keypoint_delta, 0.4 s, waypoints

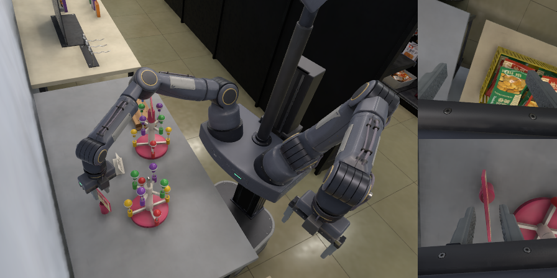R -256 942 590, 0 100 0, 69 0 72, 32. L 333 674 343, 0 100 0, 68 0 -73, 110. Base. Camera 1068, 10 72 69, 99 -13 0

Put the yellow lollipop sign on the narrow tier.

R500531500 L500500500 B500500500
